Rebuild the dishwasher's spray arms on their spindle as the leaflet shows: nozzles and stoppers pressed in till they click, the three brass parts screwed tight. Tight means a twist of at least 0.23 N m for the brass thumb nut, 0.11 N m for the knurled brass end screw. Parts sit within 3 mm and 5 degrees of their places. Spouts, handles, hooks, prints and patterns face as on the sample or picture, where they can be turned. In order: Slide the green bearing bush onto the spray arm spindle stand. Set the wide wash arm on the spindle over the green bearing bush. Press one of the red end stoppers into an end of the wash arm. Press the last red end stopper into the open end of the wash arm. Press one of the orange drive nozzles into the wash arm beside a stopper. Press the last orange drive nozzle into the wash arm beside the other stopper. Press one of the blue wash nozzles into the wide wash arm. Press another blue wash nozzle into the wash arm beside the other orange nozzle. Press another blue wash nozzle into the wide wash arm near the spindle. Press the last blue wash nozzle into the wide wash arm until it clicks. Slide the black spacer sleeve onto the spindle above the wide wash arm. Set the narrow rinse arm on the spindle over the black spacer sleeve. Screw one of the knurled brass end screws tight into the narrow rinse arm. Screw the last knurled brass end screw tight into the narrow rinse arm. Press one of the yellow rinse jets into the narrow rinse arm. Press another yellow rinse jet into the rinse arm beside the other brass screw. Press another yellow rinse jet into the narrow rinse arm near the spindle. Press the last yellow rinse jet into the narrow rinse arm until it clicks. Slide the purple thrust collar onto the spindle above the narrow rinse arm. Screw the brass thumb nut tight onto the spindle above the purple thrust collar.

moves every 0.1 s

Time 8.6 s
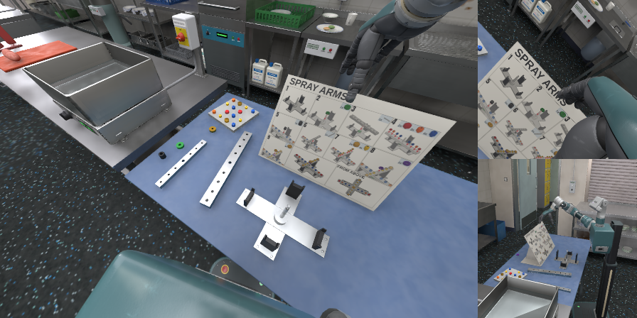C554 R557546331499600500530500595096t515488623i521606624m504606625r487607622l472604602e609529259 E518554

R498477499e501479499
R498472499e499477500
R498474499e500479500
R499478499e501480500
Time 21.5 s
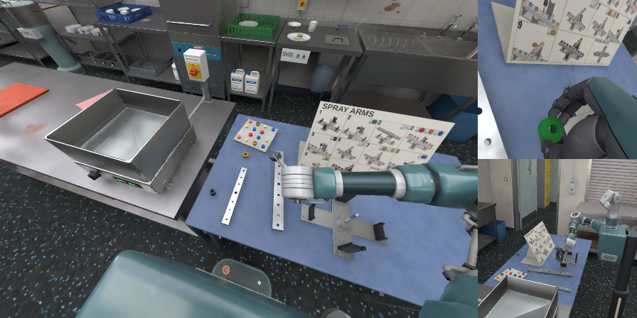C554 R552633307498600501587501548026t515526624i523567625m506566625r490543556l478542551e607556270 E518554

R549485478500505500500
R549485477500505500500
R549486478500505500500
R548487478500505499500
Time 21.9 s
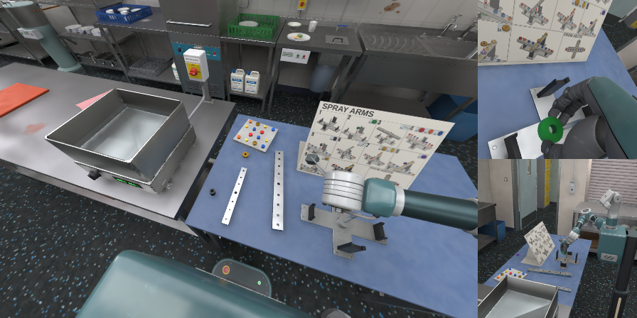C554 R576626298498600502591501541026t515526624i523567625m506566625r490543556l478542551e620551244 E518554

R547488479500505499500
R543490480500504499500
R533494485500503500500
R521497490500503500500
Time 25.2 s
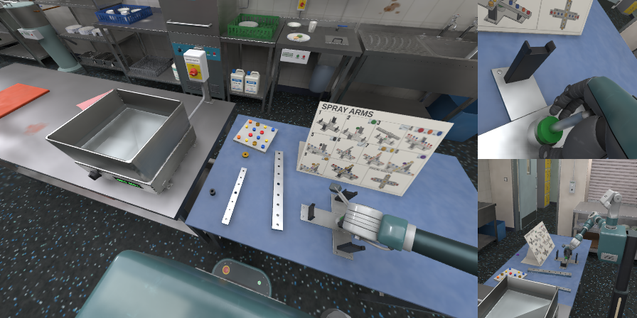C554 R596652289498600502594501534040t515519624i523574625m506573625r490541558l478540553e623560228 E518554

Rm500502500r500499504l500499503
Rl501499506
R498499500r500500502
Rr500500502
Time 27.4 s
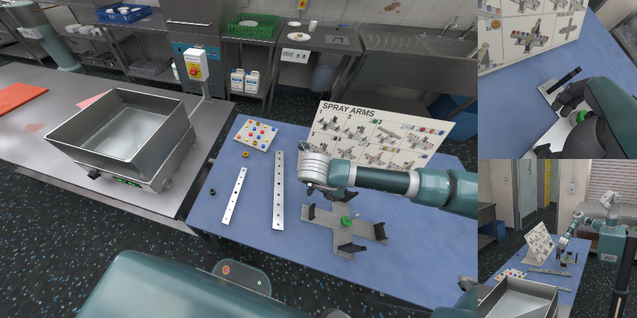C554 R568637311499600501600501509053t515513624i524581625m506581625r490540566l479539559e610558265 E518554

R450518524500511500500e458514552
R451518525500511500500e454510548
R454518526500511500500e452506543
R457518526500511500500e453507536
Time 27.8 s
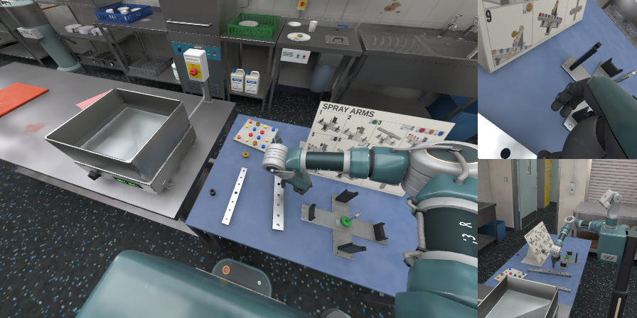C554 R549646321499600501600501492053t515513624i524581625m506581625r490540566l479539559e591564285 E518554

R467515524500509500500
R478512519500506500500
R489507511
R496503504501501501500
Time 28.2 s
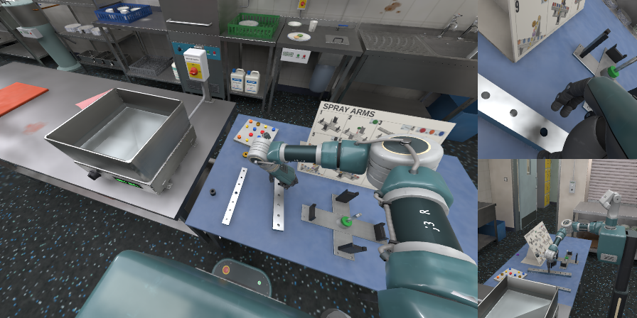C554 R541650327500600500599500485053t515513624i524581625m506581625r490540566l479539559e579567293 E518554

hold
R499499499500500500500
hold
hold
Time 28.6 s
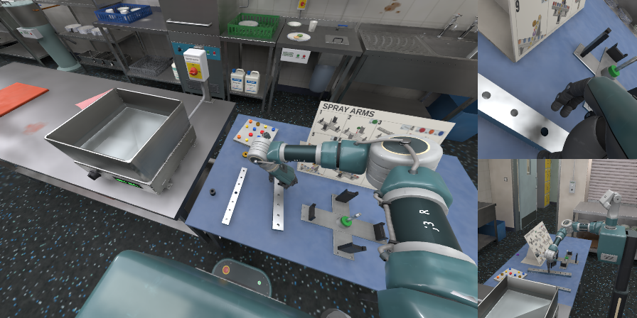C554 R541650328499600500599501484053t515513624i524581625m506581625r490540566l479539559e579567293 E518554

R499505500
R500512499500500499500
R500516499
R499516499t500503500i500499500m500499500
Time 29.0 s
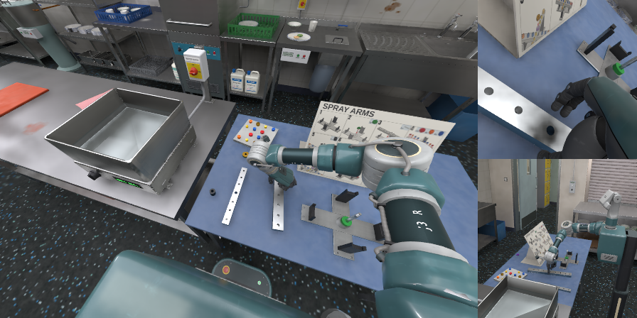C554 R541655328500600500599500484053t515513624i524581625m506581625r490540566l479539559e578570293 E518554

R499512499t500507500i500495500m500496500
R499506499
Rt500505500i500495500m500496500
Rt500504500i500496500m500496500
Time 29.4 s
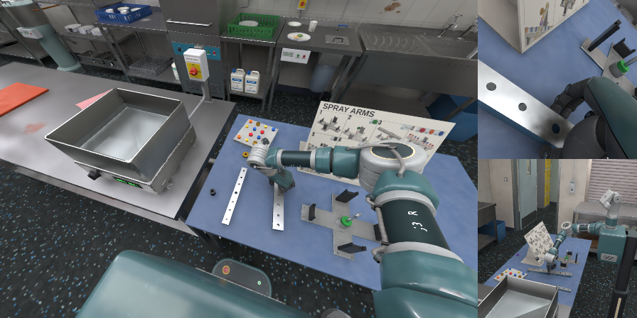C554 R541658328500600500599500484041t515520625i524575625m506576625r490540566l479539559e577572293 E518554

Rt500504500i500496500m500496500
Rt500504500i500496500m500496500
Rt500499500i500501500m500496500
Rt501510498i500496499m500496499
Rt502527492i499488497m500489496r500500497l500500498
Rt504541483i498480495m500483493
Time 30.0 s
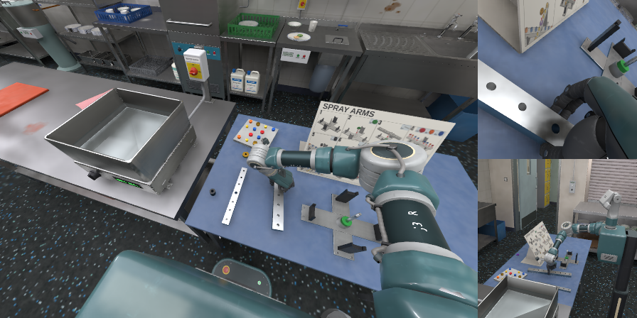C554 R541658328500600500599500484035t515523624i524573625m506572625r490540565l479539559e577572293 E518554

Rt504541482i498479494m499481492r500500497l501500497
R499497500t504541482i498478494m499479492r500500497l501501497
R498493500t504540483r500500497
R498486500r500500497l500500498
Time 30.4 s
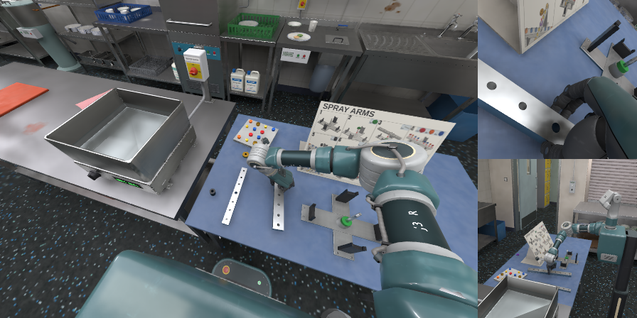C554 R541657328500600500599500484033t515524624i524572625m506572625r490540561l479540555e577571293 E518554

R499480499r500500497l500500498
R502476497500497500500
R507476494500492500500t505541482r500501497l500501498
R512475490500486500500
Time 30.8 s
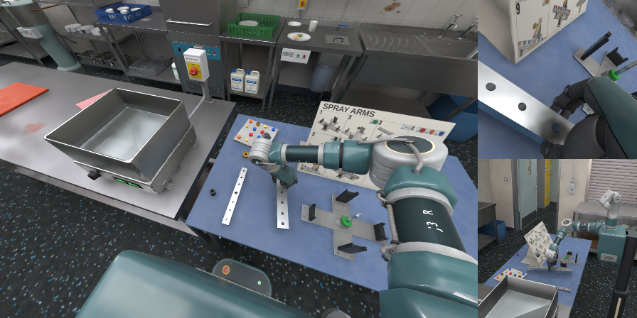C554 R543649327500600500599500489033t515524624i524572625m506572625r490540558l479540553e581565292 E518554

R517473486500482500500
R520471484500480500500r499501499l500501499
R521472483500480500500
R522474483500481500500
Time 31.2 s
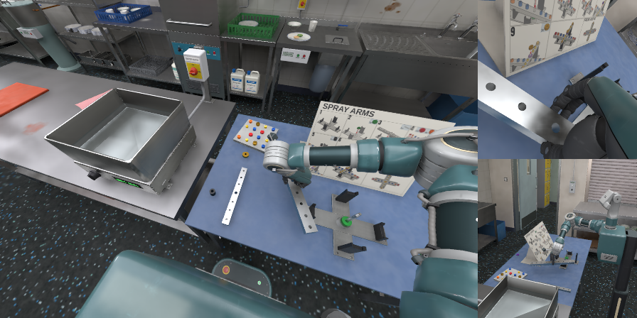C554 R550639322499600501599501513033t515524624i524572625m506572625r490541557l478541552e593554284 E518554

R523476482500481500500r500502499l500501499
R524478481500480499500
R524479481500480499500
R525480480500481500500
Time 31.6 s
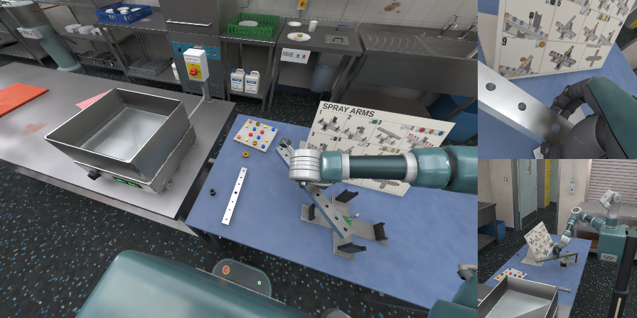C554 R560630315499600501591500541033t515524624i524572625m506572625r490543556l478542551e606545270 E518554

R526482479500481500500
R527484479500480500500
R527486479500480500500e529506429
R527489478500480500500e525517421
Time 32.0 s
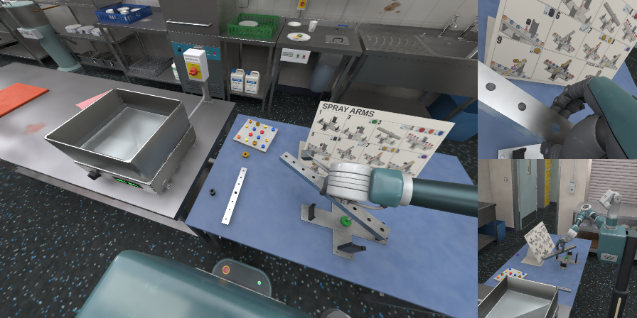C554 R571623307499600501576500565033t515524624i524572625m506572625r490543556l478542551e619543245 E518554

R528491477500481500500e518522416
R529493477500480500500e509522413
R529495477501480499500e500523416
R529498478501481499500
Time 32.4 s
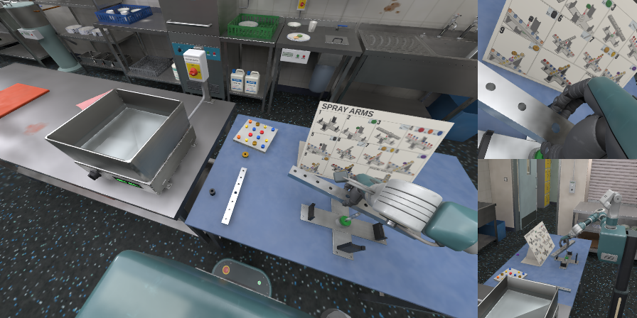C554 R585620297499600501552500586033t515524624i524572625m506572625r490543556l478542551e623552211 E518554

R528501479500482499500
R523502484500484500500
R516503488500488500500
R509502493500493500500
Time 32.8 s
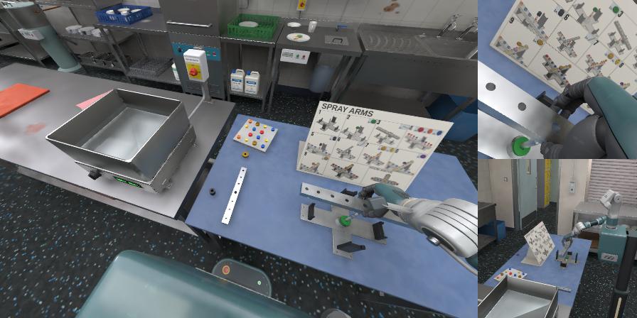C554 R595621291499600501532500595033t515524624i524572625m506572625r490543556l478542551e618558191 E518554

hold
hold
hold
R498505499
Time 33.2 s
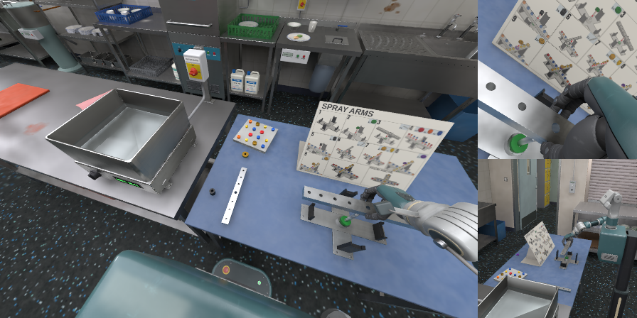C554 R596621290499600501529500596033t515524624i524572625m506572625r490543556l478542551e617558189 E518554

R499512498501500501500
R499514498
R499513498
R498512499t505539484i497479494m499480493
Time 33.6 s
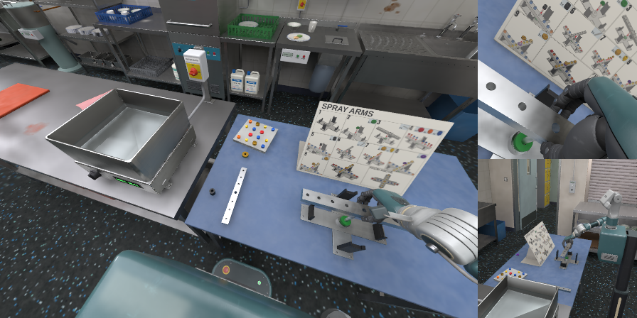C554 R596627289498600501529499596033t515524624i524572625m506572625r490543556l478542551e617558189 E518554

R498511499
R498511499t505538484m500481493
R498512499
R498515500t503537485i498480494m500482493
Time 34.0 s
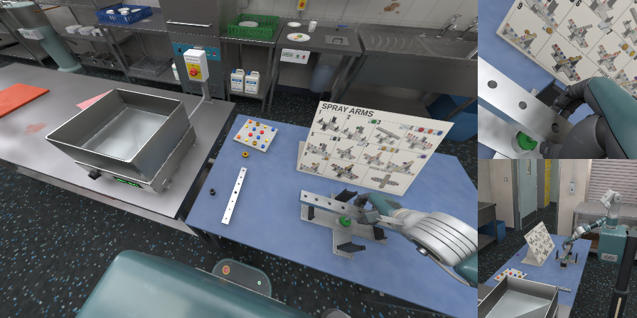C554 R596632289498600501529499596033t516524624i523572625m507572625r490543556l478542551e618558191 E518554

R499519500t503538484
R499522500i498479494
R498522499
R498518499
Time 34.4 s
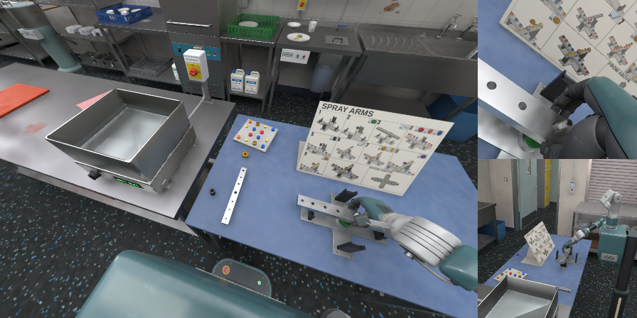C554 R596640290498600501529499596033t516524624i524572625m506572625r490543556l478542551e620557196 E518554

R498513499
R499510500
R498509499
R498506499t504537485i498481494
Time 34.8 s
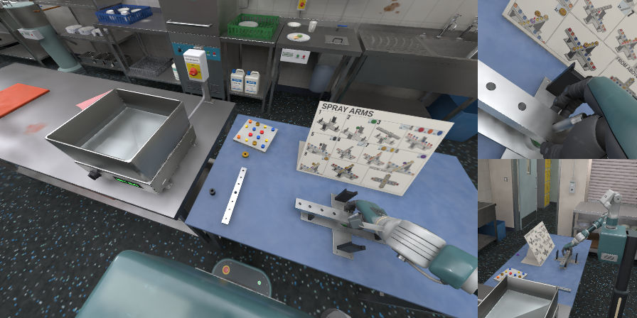C554 R596647289497600501529499596033t515524624i524572625m506572625r490543556l478542551e621557200 E518554

hold
Rt504536486i498481495m499482493
hold
R499499500t503528491i498486497m499487496
Rt501510498i499495499m500495499
R499500500t500499500i500501500m501500500
Rt500499500m500501500
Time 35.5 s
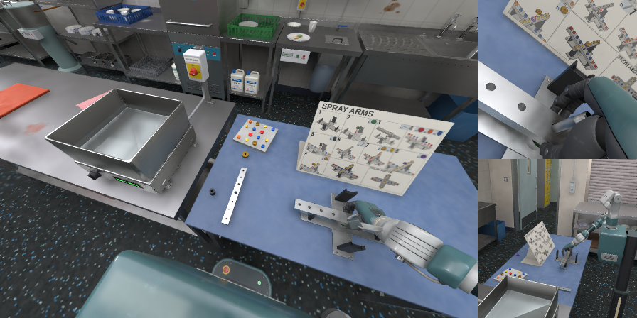C554 R596648290497600502529499596035t516523625i524573625m506572625r490543556l478542551e621557201 E518554

Rt500499500i500502500m500502500
Rt500499500i500502500m500502500
Rt500494500i500505500m500505500r500499501l500499501
Rt500491499i500506500m500506500r500499502
Rt500494500i500504500m500504500r500498506l501498505
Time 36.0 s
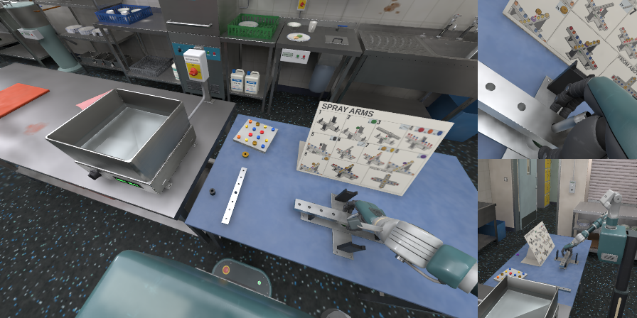C554 R596648290497600502529499596048t515516624i524578625m506578625r490542557l478541551e621557201 E518554

Rt500498500i500501500m500501500r500499504l501499503
Rt500501500i500499500m500499500r500499506l501499506
R499498499r500499505
R498493499l500499504
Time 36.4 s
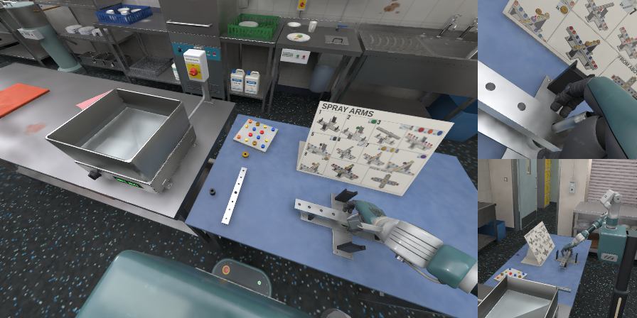C554 R596648290497600501529499596050t515514624i524579625m506579625r490541564l479540558e621557200 E518554

R498485499
R499475499r500500501
R499466499
R499462500
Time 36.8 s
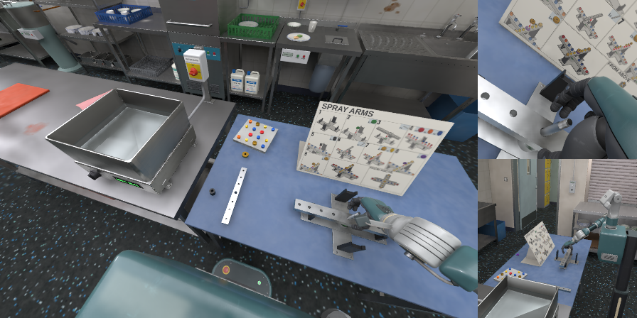C554 R596640289498600502530499596050t515514624i524579625m506579625r490540566l478539559e619557194 E518554

R496464502
R485474512499499500500
R472484524500498500500
R463493534500497500500
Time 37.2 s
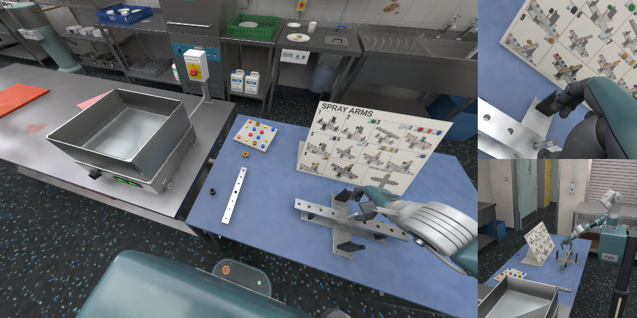C554 R593627293498600501529500596050t515514624i524579625m506579625r490540566l478539559e620556199 E518554

R461499537500497499500
R461501537500497499500
R462500537500497500500
R462500537500497500500
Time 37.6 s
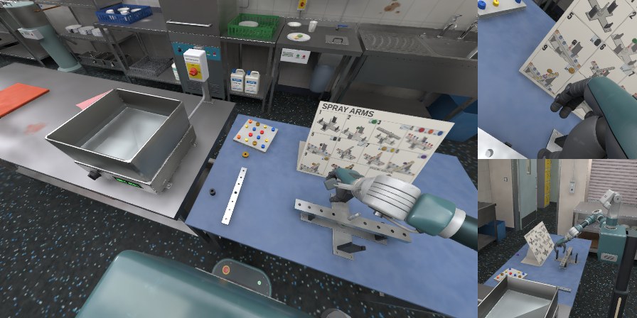C554 R577627307498600501524500597050t515514624i524579625m506579625r490540566l478539559e623554225 E518554

R463501539501497500500
R463502539501497500500
R464501540
R465500540500497500500
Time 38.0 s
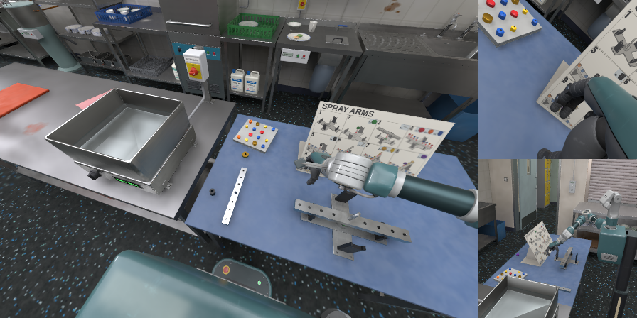C554 R562628323498600501520499598050t515514624i524579625m506579625r490540566l478539559e618554250 E518554

R466501540500497499500
R466501540501497499500
R466501541501497500500
R466500541501497500500
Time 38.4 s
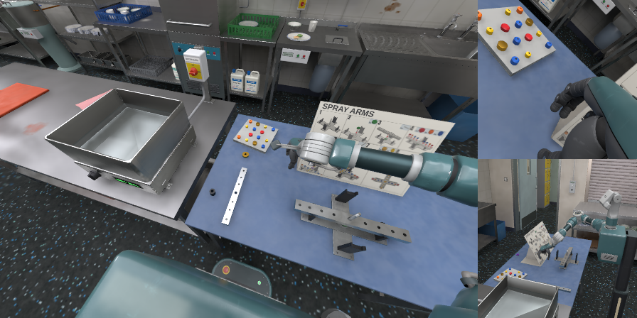C554 R546628342498600501516500599050t515514624i524579625m506579625r490540566l478539559e607556269 E518554

R467500541501497500500
R468500539501497500500
R470500536501497500500
R475500527
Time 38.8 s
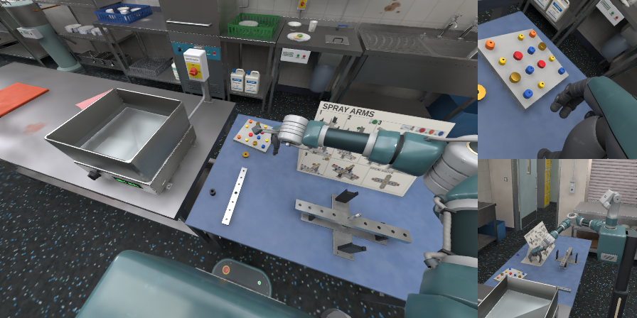C554 R533629359498600501511499599050t515514624i524579625m506579625r490540566l478539559e594557283 E518554

R483500517
R491500508
hold
hold
